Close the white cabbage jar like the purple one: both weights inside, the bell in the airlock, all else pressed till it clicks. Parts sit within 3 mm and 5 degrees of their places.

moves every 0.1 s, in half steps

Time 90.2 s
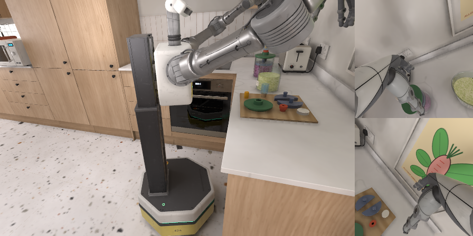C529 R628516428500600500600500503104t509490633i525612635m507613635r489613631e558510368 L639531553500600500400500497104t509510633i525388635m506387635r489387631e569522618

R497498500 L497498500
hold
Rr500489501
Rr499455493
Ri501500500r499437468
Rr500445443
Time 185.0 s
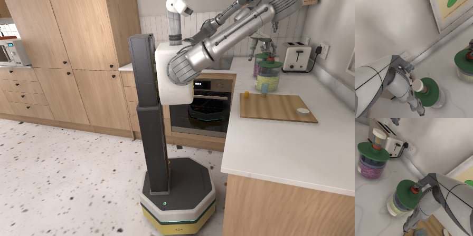C529 R613559518508600501600492505104t509492634i525611635m506613632r489543571e588497431 L639530578500600500406500533104t509510633i525388635m506387635r489387631e557527634

Ri501499499m501495505
R504536496t500501500i501501499m501492504
R504516496t501504500i500498500m501490503
R504492496t501505500i500495500
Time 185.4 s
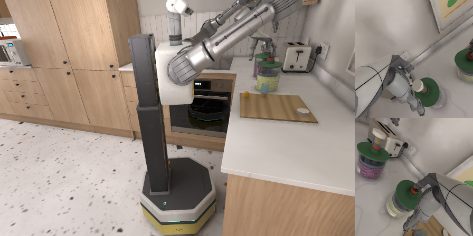C529 R614558518507600500600493506098t509495634i525607636m507610634r489543571e588496431 L639531579500600500406500533104t509510633i525388635m506387635r489387631e557527634

R501482496t501505500i500494499m500491502
R493480496t501504500m500494501
R480476486501498507500t500504501i500505499m500498500
R469476471t500512501i500501500m500494500r500501498
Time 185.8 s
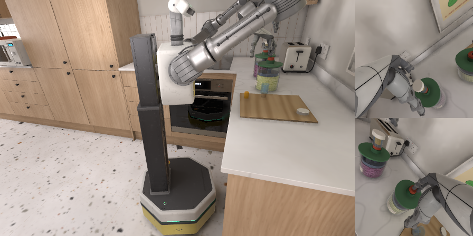C529 R612554517501600500600499506089t510500634i526607636m507603635r489543571e587496428 L640530579500600500406500533104t509510633i525388635m506387635r489387631e557527634

R468490450500496503500t500500499i500501500m500499500r500500501
R472510430499496501500t500498499i500499499m500501500r500500501
R477532416500496500500i500501498m500503500
R485546409500496500500t500502501i500509498m500499500
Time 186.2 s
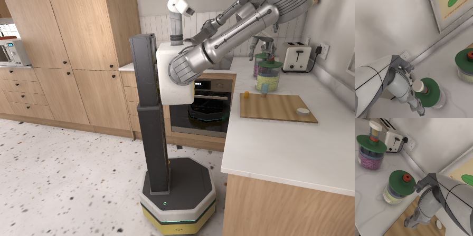C529 R607558502501600501600499509086t510500634i525603637m507602635r489543572e585497415 L640531579500600500406500533104t509510633i525388635m506387635r489387631e557527634

R496554412499496501500t500510501i500504499m500495500r500500497e489532416
R504558421499496501500t500517501i500500501m500492500e489536422
R511556437499496501500t500516500i500495502m500493500r500500497e494538439
R514554451499496501500t499491499i500501499m500505500r500500502
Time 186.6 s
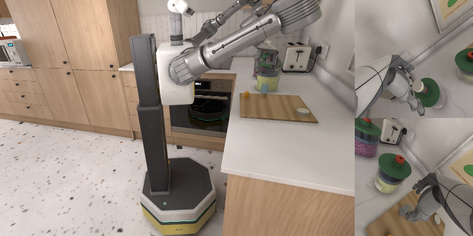C529 R609570487500600500599500512067t513516635i525604637m507594635r489543569e582504399 L639530578500600500406500533104t509510633i525388635m506387635r489387631e557527634

R513548468i500498498
R510542479500498500500i500497499
R506528489i501498498
R503518494
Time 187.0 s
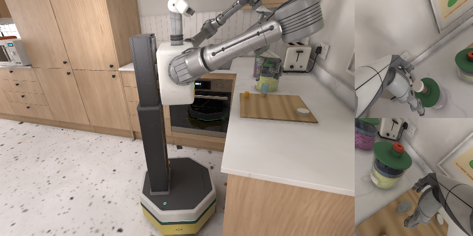C529 R611578483500600500599500514085t510500634i525601636m507602635r489543571e583509394 L640531579500600500406500533104t509510633i525388635m506387635r489387631e557527634

R499508499t500499500
hold
hold
R499498499
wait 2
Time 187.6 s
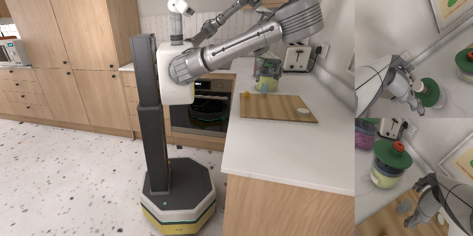C529 R611578484500600500599500514087t510500634i526602635m507602635r489543571e583510394 L639531579500600500406500533104t509510633i525388635m506387635r489387631e557527634

R499506499t500501500i500498500m500499500
R499516499t501504500i500495500m500496500
R499530496t501508500i500492500m500492500
R499542496t502510500i500490500m500490500
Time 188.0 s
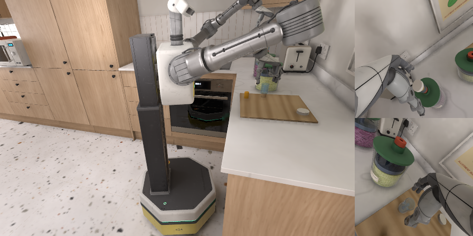C529 R611583483500600500599500514075t511505634i526596635m507597635r489543571e584512395 L639531579500600500406500533104t509510633i525388635m506387635r489387631e557527634

R497546497t502511500i500489500m500489500
R499542499t502511500i500489500m500489500
R497530500t502511500i500489500m500489500
R499518499t502510500i500489500m500489500
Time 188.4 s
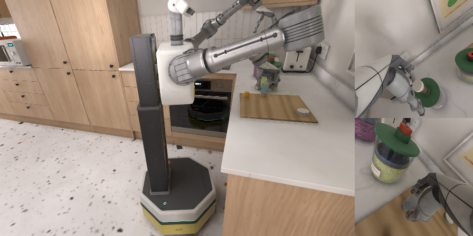C529 R611591484500600500599500514048t513518634i526582635m507583635r489544571e587516396 L640531579500600500406500533104t509510633i525388635m506387635r489387631e557527634

R497508497t501509500i500489500m500489500
Rt501509500i500489500m500489500
Rt501509500i500490500m500489500
Rt499497500i499500500m500498500
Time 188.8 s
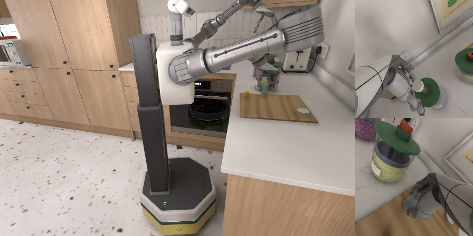C529 R611592483500600500599500514032t514524635i526572636m507572636r489544571e587517396 L639530579500600500406500533104t509510633i525388635m506387635r489387631e557527634

Rt501510498i499496499m500496498r500500499
R499498499t502523493i498491496m499491495r500500497
R499492499t503533490i498486496m499487494
R497482497t503530490i498486495r500500497
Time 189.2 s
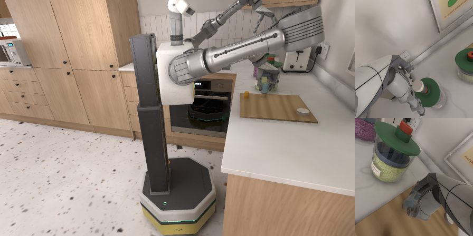C529 R611591483500600500599500514030t515526634i526572635m506572635r489544569e587517396 L640531579500600500406500533104t509510633i525388635m506387635r489387631e557527634

R497466497t503530490i498484495m500485494r500500497
R499450499t503530490r500500497e485472495
R500430503t502530490r500500497e482462498
R501416507500502500500t502530490r500501497e480460502
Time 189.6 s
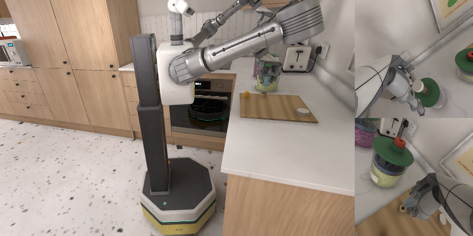C529 R612579484500600500599500513030t515526634i526572635m507572635r489544565e584511395 L640530579500600500406500533104t509510633i525388635m506387635r489387631e557527634

R505406517500504500500t502530490r500501497e486460511
R512404527500504500500t502530490r500501497e491462525
R519404540500504500500t502530490e499462537
R523412550t502530490r500501498e505466551
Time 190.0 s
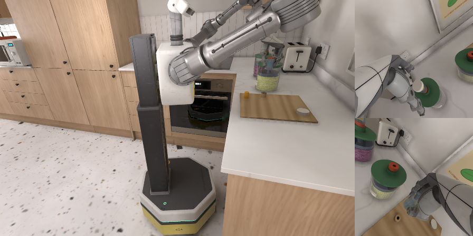C529 R615560491500600500599500510030t515526634i526572635m507572635r489545562e582502400 L639530579500600500406500533104t509510633i525388635m506387635r489387631e557527634

R529420561501504499500t502530490
R531430567t502530490r500502499
R533442571500504500500t502530490
R534454573t502530490
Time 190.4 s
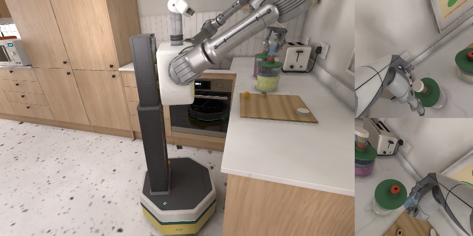C529 R622546505499600500600501508030t515526634i526572635m507572635r489547560e584496414 L639531579500600500406500533104t509510633i525388635m506387635r489387631e557527634

R533472568501504499500t502530490
R527484560t502530490
R522500546t502530490
R518508533t502530490
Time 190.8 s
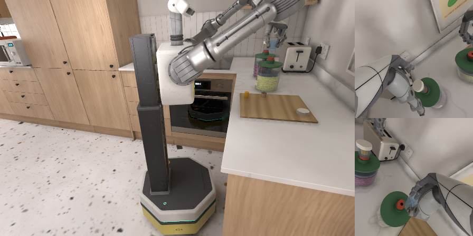C529 R628544517499600500600501506030t515526634i526572635m507572635r489547560e587496428 L639531579500600500406500533104t509510633i525388635m506387635r489387631e557527634

R510514519500502497500t502530490
R503512506t502530490
Rt502530490
R497500497t502530490
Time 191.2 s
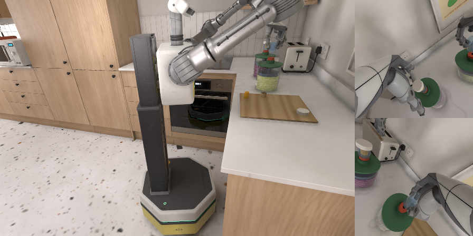C529 R629546519500600500600500506030t515526634i526572635m507572635r489547560e588497431 L639531579500600500406500533104t509510633i525388635m506387635r489387631e557527634

Rt502530490
Rt502530490
Rt502530490
Rt502530490
Rt502530490
Rt502530490
Rt502530490
Rt502530490
R497500497t502530490
R496502499t502530490
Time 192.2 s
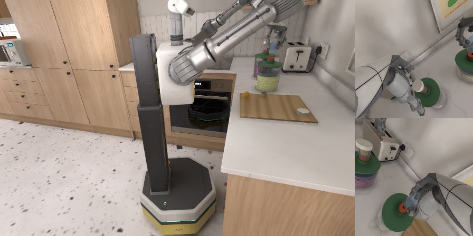C529 R629546519500600500600500506030t515526634i526572635m507572635r489547560e588497431 L639531579500600500406500533104t509510633i525388635m506387635r489387631e557527634

R494506497t502530490
R494508497t502530490
R497510497t502530490
R499512499t502530490
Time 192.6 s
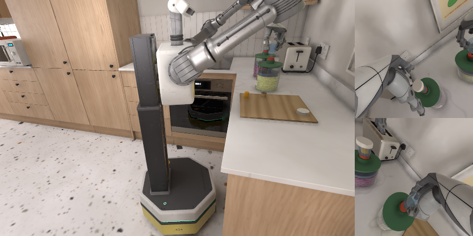C529 R629548519500600500600500505030t515526634i526572635m507572635r489547560e589497431 L639531579500600500406500533104t509510633i525388635m506387635r489387631e557527634

R499512499t502530490
R497506497t502530490
Rt502530490
Rt502530490
Rt501530490
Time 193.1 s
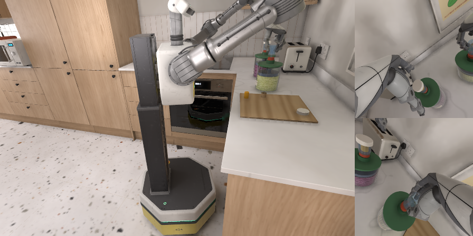C529 R629550519500600500600500506030t515526634i526572635m507572635r489547560e589498431 L639531579500600500406500533104t509510633i525388635m506387635r489387631e557527634

Rt502535487i497481494m499482493
R497502497503500500500t504544481i496476492m499478490
R497508497t504545480i496476491m499477490
R497514497t505547479i496474491m499476490
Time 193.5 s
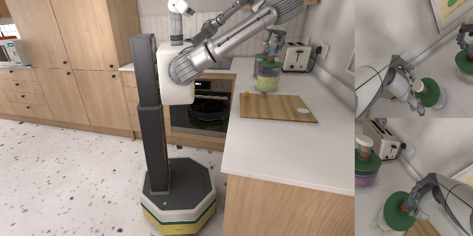C529 R629551519500600501600500506029t515527634i526572635m507572635r489547560e589499431 L640531579500600500406500533104t509510633i525388635m506387635r489387631e557527634

R497516497501500501500t505546478i496474490m499476489
R497518497t505547479
R497522497t505547478
R496526499t505547478
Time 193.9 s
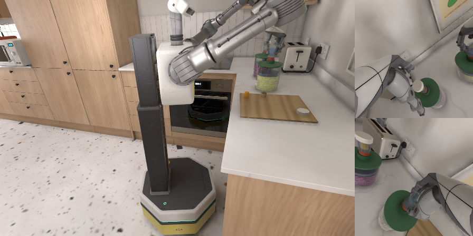C529 R629554519500600502600500505029t515526634i526571635m509572635r489547560e590500430 L639530578500600500406500533104t509510633i525388635m506387635r489387631e557527634

R496534499t505547478m496476489
Rt506547479
Rt506546479
Rt506546479
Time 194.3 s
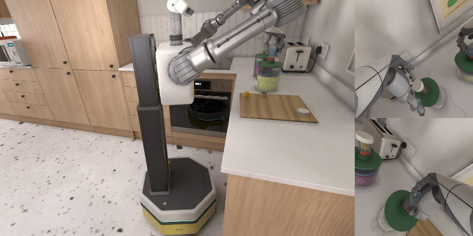C529 R629554519501600502600499506028t515527633i526572635m505571635r489547560e590501430 L639530579500600500406500533104t509510633i525388635m506387635r489387631e557527634

R497530497t506546479
R497526497t504536487i497480494m501482493
R497512497t501513497i499493498m501493498
R497496497t500499500i500501500m500500501
R497494497m499500500
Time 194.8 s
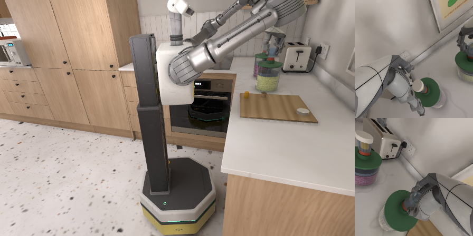C529 R629554519500600502600500506031t514525634i526573635m505572635r489547560e590500430 L640531579500600500406500533104t509510633i525388635m506387635r489387631e557527634

R496494499i500501500m499500500
R494488497t500501499i500501500m500501499
R494478497t500499500i500503500m500503500
R497460497t499495500i500506500m501507500r500499503
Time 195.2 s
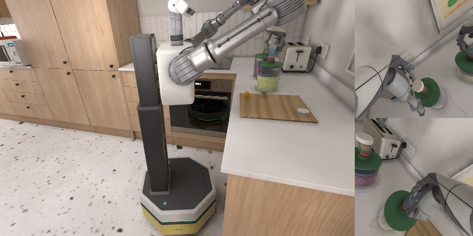C529 R629552519500600501600500506035t514524633i526575636m504575635r489547560e590499430 L640530579500600500406500533104t509510633i525388635m506387635r489387631e557527634

R497448491t499492500i499510499m502512500r500497506
R495452466500504500500t499491500i500511500m502512500r500497507
R491466436500508500500t499492500i500509500m501510500r500498507
R480496413500512500500m501504500r500499505e481490432
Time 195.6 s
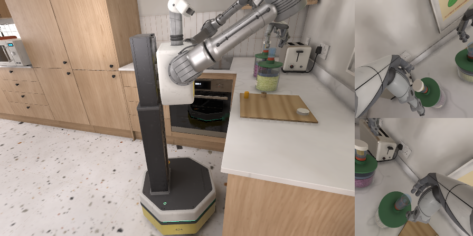C529 R628543513500600501600500503056t513515634i526587635m506588635r489544568e587496425 L639531579500600500406500533104t509510633i525388635m506387635r489387631e557527634

R466524405500512500500
R452546410500514500500r500500502
R443556418499514501500
R436564431497514500500
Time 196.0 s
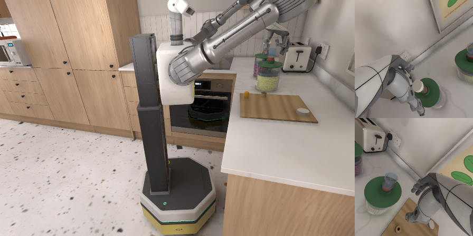C529 R620551495501600502600500493060t512512634i526589635m507589635r489543571e582496409 L639530578500600500406500533104t509510633i525388635m506387635r489387631e557527634

R430568442497514500500
R427574453499514501500
R424576462497514503500
R423576472497514503500
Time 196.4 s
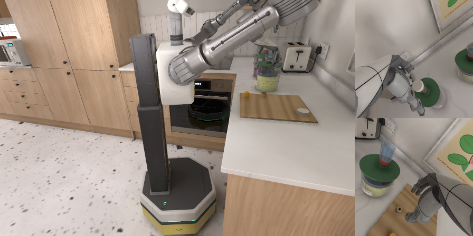C529 R605566484501600501599499483061t512512634i526589635m507589635r489543571e581498403 L639530579500600500406500533104t509510633i525388635m506387635r489387631e557527634

R424574482499512501500e518510527
R432570490499510501500e523512539
R443564496499510501500e527514546
R459554501500508503500
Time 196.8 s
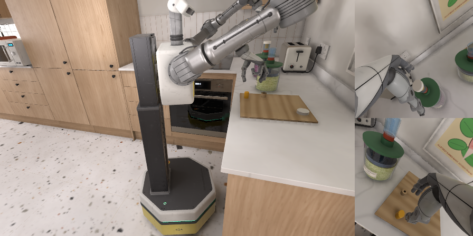C529 R591580482501600501597499475061t512512634i526589635m507589635r489543571e585500410 L639530579500600500406500533104t509510633i525388635m506387635r489387631e557527634

R473544501500506503500
R486530500499504501500
R493520498
hold
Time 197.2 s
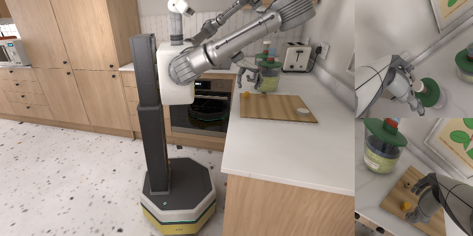C529 R588588483500600500596500472061t512512634i526589635m507589635r489543571e589503416 L640531579500600500406500533104t509510633i525388635m506387635r489387631e557527634

hold
hold
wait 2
R499506499t501504500i500497500m500497500
R499514499t501507500i500493500m500493500
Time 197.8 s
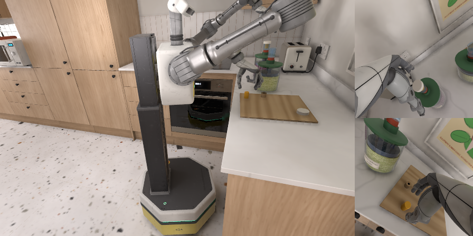C529 R588589483500600500596500472060t512513634i526588635m507589635r489543571e590504416 L639531579500600500406500533104t509510633i525388635m506387635r489387631e557527634

R497524497t502510500i500490500m500490500
R497528497t502511501i500489500m500489500
R497524497t502510501i500489500m500489500
R499516499t501509500i500489500m500489500
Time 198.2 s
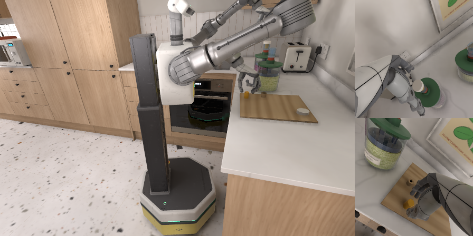C529 R588594483500600500596500472035t514525634i526576636m507576635r489543571e592508418 L640531579500600500406500533104t509510633i525388635m506387635r489387631e557527634

R499506499501502499500t502509500i500489500m500489500
Rt502510500i500489500m500489500
Rt502510500i500494500m500495500
Rt500501499i500498499m500499499
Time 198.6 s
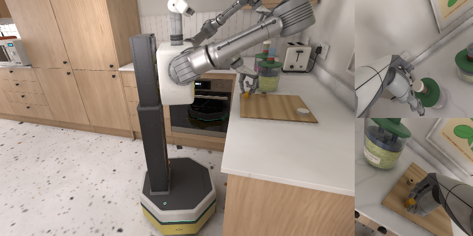C529 R588595483500600500596500471017t515532635i526565636m507565636r489543571e592508418 L639531579500600500406500533104t509510633i525388635m506387635r489387631e557527634

Rt500505497i499498498m500498498r500500499
Rt501509497i499495498m499495498r500500497
R497492497t501512497i499494498m499495498
R499482499t501511497r500500497
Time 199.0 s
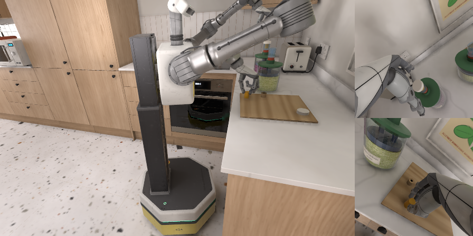C529 R588594483500600500596500471015t516534634i526565635m506565635r489543569e592508418 L640531579500600500406500533104t509510633i525388635m506387635r489387631e557527634

R501464501500498500500t501511497i499494498m500494498r500500497
R506450506t501510497r500500497
R514434514500498500500t501510497r500500497
R524420522500498500500t501511497r500501497
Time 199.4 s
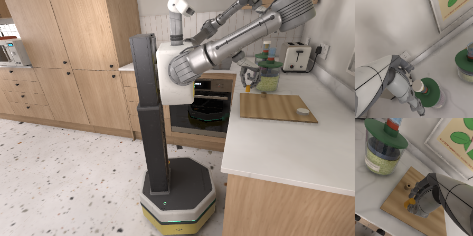C529 R590585484500600500596500472015t516533634i526565635m507565635r489543565e589503415 L639531579500600500406500533104t509510633i525388635m506387635r489387631e557527634

R533412529t501511497r500501497e473462490
R540410536500496500500t501511497r500501497e476464498
R545410540t501511497
R547414543501496499500t500511497r500501498
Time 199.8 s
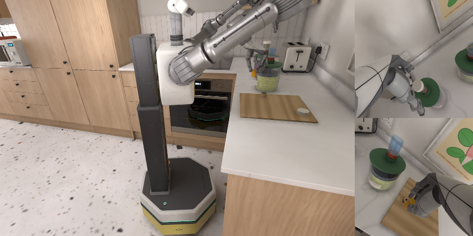C529 R598566492500600500597500475015t516533634i526565635m507565635r489545562e583495415 L639531579500600500406500533104t509510633i525388635m506387635r489387631e557527634

R550416543t500511497
R552418545501498499500t500511497r499501499
R553420546501496499500t500511497r499501499
R553424549t500511497
